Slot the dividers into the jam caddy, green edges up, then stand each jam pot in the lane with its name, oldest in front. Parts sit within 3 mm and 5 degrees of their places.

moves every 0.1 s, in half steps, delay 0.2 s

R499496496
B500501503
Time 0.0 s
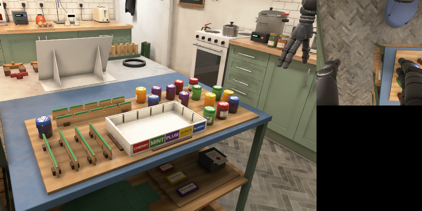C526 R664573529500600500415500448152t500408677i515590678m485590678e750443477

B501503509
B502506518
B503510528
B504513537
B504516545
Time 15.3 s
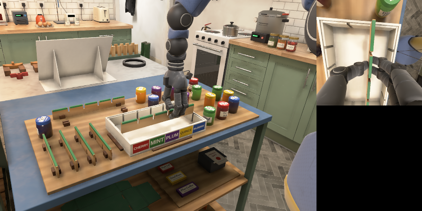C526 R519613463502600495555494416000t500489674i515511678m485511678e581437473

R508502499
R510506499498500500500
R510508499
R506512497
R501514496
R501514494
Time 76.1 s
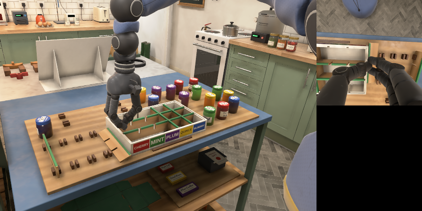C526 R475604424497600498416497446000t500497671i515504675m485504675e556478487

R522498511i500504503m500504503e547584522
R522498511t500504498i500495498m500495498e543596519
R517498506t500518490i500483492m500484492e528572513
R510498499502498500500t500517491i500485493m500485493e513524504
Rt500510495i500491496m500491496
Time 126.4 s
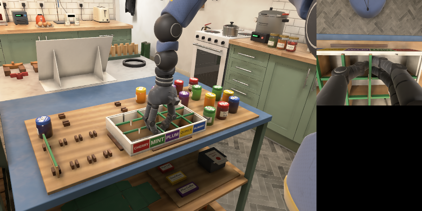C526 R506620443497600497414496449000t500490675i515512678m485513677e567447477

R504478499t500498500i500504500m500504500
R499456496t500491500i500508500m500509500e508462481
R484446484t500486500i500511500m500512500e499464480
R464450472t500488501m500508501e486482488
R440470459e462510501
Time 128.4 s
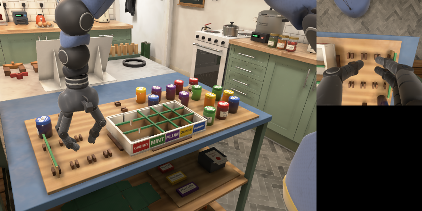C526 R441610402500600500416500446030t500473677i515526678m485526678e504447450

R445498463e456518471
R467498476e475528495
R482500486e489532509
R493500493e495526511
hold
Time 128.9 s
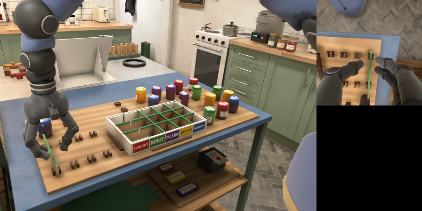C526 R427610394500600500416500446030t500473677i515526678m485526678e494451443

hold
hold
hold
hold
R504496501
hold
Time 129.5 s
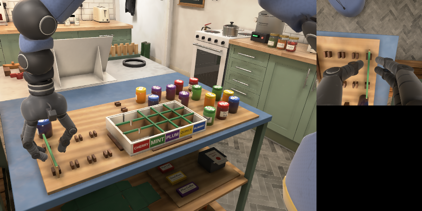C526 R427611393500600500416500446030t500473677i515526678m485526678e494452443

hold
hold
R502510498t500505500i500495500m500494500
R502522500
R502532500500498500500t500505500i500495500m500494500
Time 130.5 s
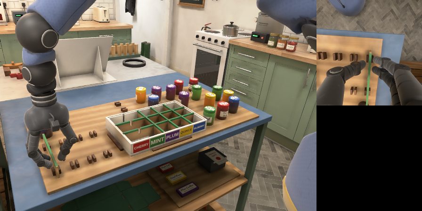C526 R427619394500600500417500445015t500481677i515519678m485518679e490457443

Rt500505500i500495500m500494500
Rt500505500i500495500m500494499
Rt500500499i500495500m500499499
Rt500506497i500496498m500493497
Rt500517491i500487494m500485493
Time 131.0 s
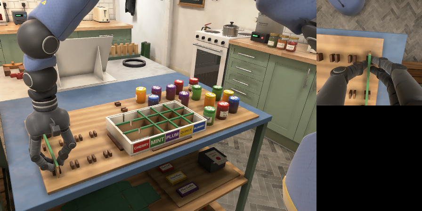C526 R427622394500600500417500445003t500486677i515512678m485512679e489458443

Rt500528485i500480490m500477489
Rt500530483i500477488m500474487
R504492499
R504480499
R506466499t500528484
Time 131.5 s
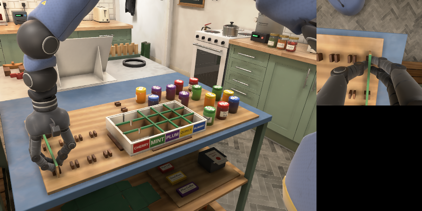C526 R427622394500600500417500445000t500489676i515511678m485511678e489458443

R513442504
R526424511
R550428526500500502500
R572446543
R587470553
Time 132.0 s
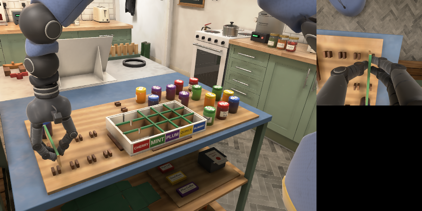C526 R430611396500600500417500445000t500489676i515511678m485510678e496452446

R592488555500500500500
R592496557500500500500
R594496555500502500500
R587496549500502502500
R578498544
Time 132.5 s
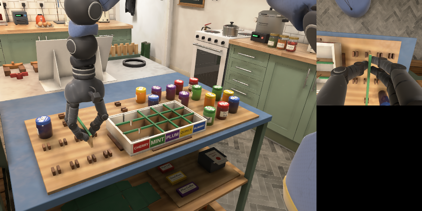C526 R452604409498600499417497445000t500489676i515511678m485510678e522451464

R570498539500500500500
R559498535
R554498531e564512524
R552498532e551478506
R556496531502500500500e547450490
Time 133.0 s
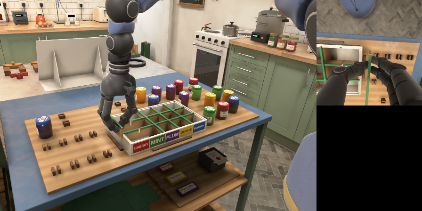C526 R472604421496600497416495445000t500489676i515511678m485510678e549461480

R563496534e546432480
R561496533500500500500e546440482
R550498530e543466492
R535504522500500500500e533490502
R517508510e515502506
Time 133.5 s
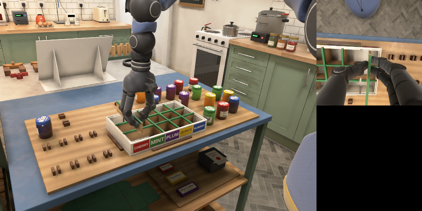C526 R487604430496600497416495445000t500489676i515511678m485510678e562448477

R506510501
R502508498
R502506498
hold
hold
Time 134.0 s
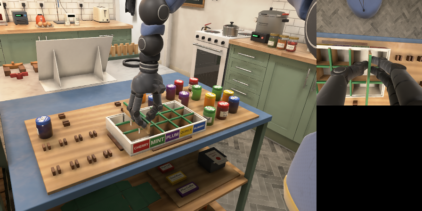C526 R492607434496600497416495445000t500489676i515511678m485510678e566448477

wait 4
R501496496
hold
hold
R500498498
hold
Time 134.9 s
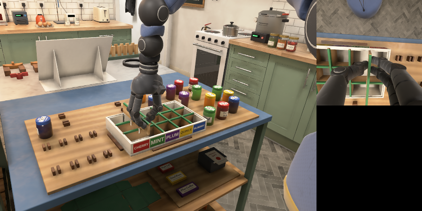C526 R492607434496600497416495445000t500489676i515511678m485510678e566448478

R500500498500498500500
R500502498
R500502498
R501504496
R503504496
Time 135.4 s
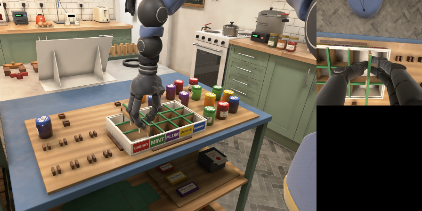C526 R491608434496600497417495445000t500489676i515511678m485510678e565449478

R502504500
R498502502
R500502502t500527485i500476488
R504500501
R501500496
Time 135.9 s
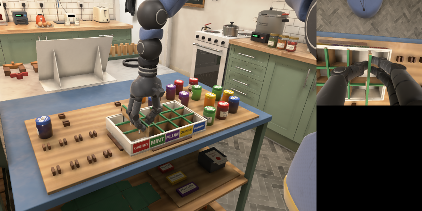C526 R491610434496600497417495445000t500489676i515511678m485510678e564451479

R499500492
R501504494
R502506498
R502506500
hold
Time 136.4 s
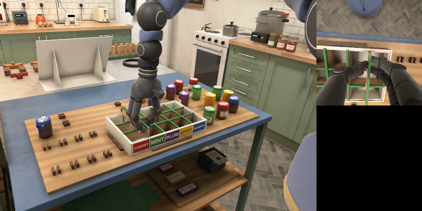C526 R491611433496600497417495445000t500489676i515511678m485510678e564453479

hold
hold
R502510498
R502526500
R502534500
R502530500e491530511
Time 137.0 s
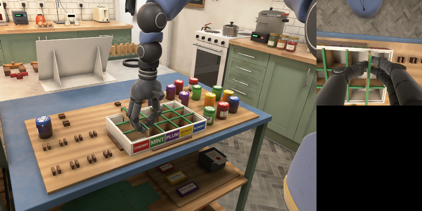C526 R491614433496600497417495445000t500489676i515511678m485510678e563456481

R504524499e491524507
R504514498
R502508498
hold
hold
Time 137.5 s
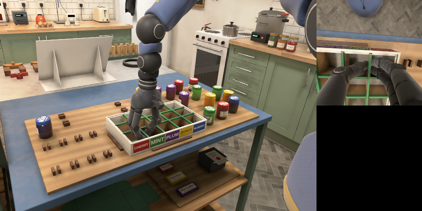C526 R491620434496600497417495445000t500489675i515511678m485510678e561460482

R504506499t500514494i500487494m500486494
Rt500499500i500499500m500499500
Rt500498500i500501500m500501500
R502502498t500497500i500503500m500503500
R502480498t500497500i500504500m500503500
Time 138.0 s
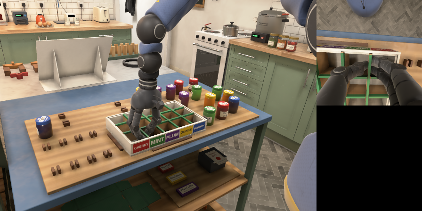C526 R492620434496600497417495445000t500488676i515511678m485511678e561460482

R504452498t500492500i500508500m500510500
R506422499t500483500i500516500m500517499
R510402503500498500500t500477501i500522500m500523500e540414465
R520396512500494500500t500477501i500523500m500523500e553404457
R531400520500490498500e565410455
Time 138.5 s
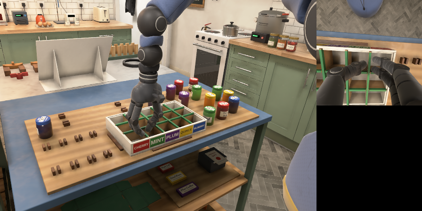C526 R492610434495600497417495444026t500475676i515523678m485523678e567447477

R542406531500488498500e577416454
R551414540502486498500
R560426547502486498500
R569438552502486498500
R576450557502486498500
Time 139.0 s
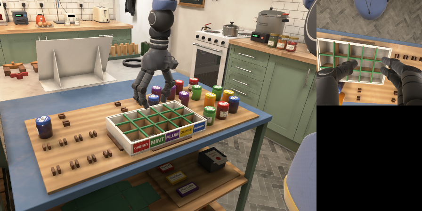C526 R501587441496600498422495437064t500456677i515542678m485542678e583427466

R578458561502486498500e575458454
R581468562502486498500e565464457
R583474564502486498500e561472460
R583482564502486498500
R585486566502484498500
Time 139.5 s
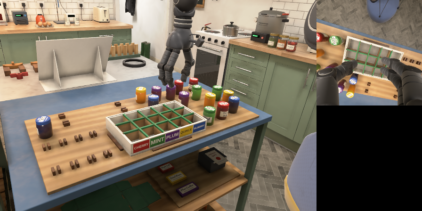C526 R521574457497600498431497427064t500456677i515542678m485543678e607414453

R585490564502484498500
R585494564504486498500
R583496564504486498500
R583498564502486498500
R581498562502488498500e515496488
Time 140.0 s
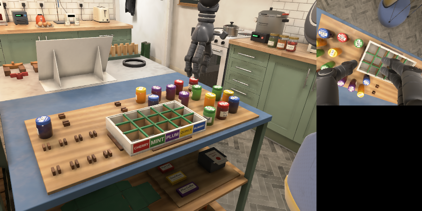C526 R544571475498600498442498418064t500456677i515542678m485543678e622410443

R576498557504488498500
R560496545504490498500
R545496535502492498500
R527498521502494498500
R513498510
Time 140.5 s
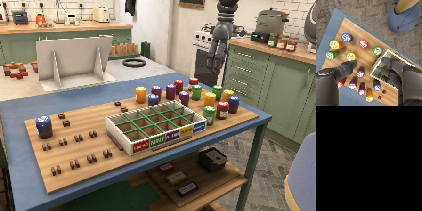C526 R564571491499600499452499412064t500456677i515542678m485543678e629408438

R504498503
hold
hold
hold
hold
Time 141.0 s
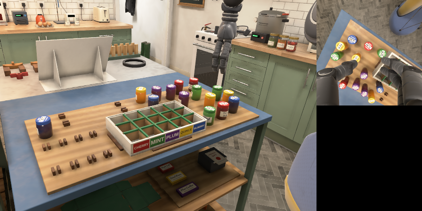C526 R569571494500600500455500411064t500456677i515542678m485543678e630408438

hold
R498496496
hold
R498498498
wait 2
R517496508500502500500e517516508
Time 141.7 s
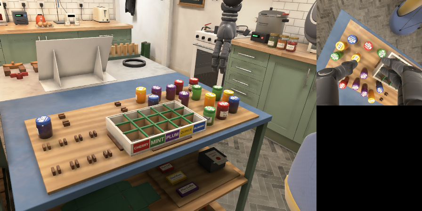C526 R568571494500600500455500411064t500456677i515542678m485543678e629408438

R537496519500506500500e539526509
R561498535500510500500e566544512
R576498545500512500500e589562515
R581498546500514500500e599576514
R576498543502512500500e595582514
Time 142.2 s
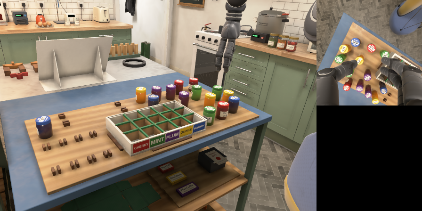C526 R575571499500600500451500413064t500456677i515542678m485543678e638413438

R559498533502510498500e572572515
R539500521500508498500e544556516
R520518512500506498500e519546524
R504542503502508498500e502540532
R500570500502510498500e493548543
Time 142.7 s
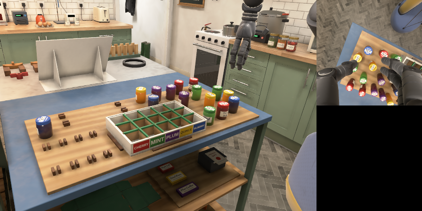C526 R594572509499600499442499418064t500456677i515542678m485543678e663432439

R500590498500512498500e492558551
R498596498500512500500
R498590498502510500500
R498572496
R498552496
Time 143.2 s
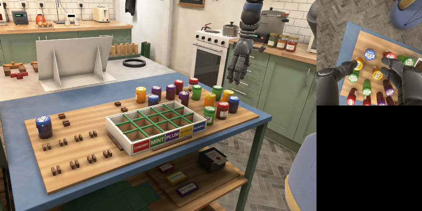C526 R594594510500600499434499424064t500456677i515542678m485543678e662446450

R498532496
R498516496
R500504498
R500500498
hold
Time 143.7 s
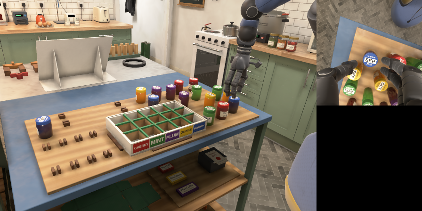C526 R594605510500600500434500425064t500456677i515542678m485543678e661450454

hold
R498506496t500504500i500497500m500496500
R498518496t500505500i500495500m500495500
R498526496t500505500m500495500
R498528496t500505500i500495500m500494500e493530521
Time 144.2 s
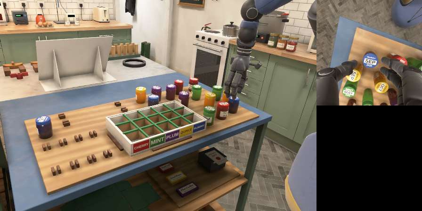C526 R594607510500600500434500425062t500457677i515542678m485541678e661451454

R498526496t500505500i500495500m500494500
R498518496t500506500i500495500m500494500
R500510498t500506500i500495500m500494500
R500506498t500506500i500495500m500494500
Rt500501500i500499500m500499500
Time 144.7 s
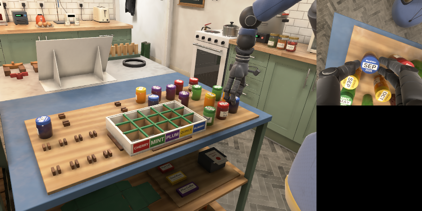C526 R594614509500600500434500425045t500466677i515534678m485533678e661456457

Rt500508498i500494499m500493498
Rt500516495i500488497m500487496
Rt500522492i500483495m500482494
R498494498m500483495
R498486498t500522492i500483495m500483495
R500466498t500521493
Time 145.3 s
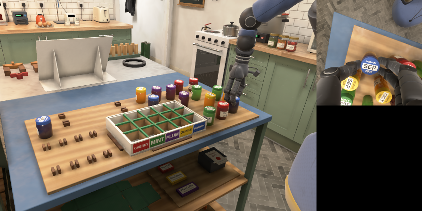C526 R594615509500600500434500425040t500469676i515532678m485531678e660456457

R498444496
R487418494500498500500e499464480
R470408490500494500500e494464483
R442424485500486498500e474474503
R411454479500480498500
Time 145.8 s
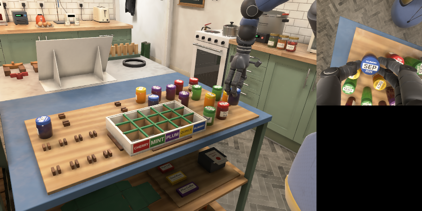C526 R593601509500600500435500424040t500469676i515532678m485531678e661450453

R392480476498478500500
R390492474498478500500
R392496474500480500500
R392496472500480502500e436524551
R391496470500478502500e434530551
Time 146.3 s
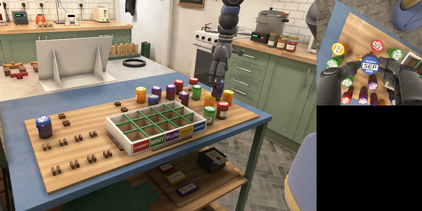C526 R565593503501600500451500413039t500469676i515532678m485530678e647446460

R390496472500478500500e428534554
R392496474500478500500
R392498476500478502500
R402502474500480502500
R416506476500484500500
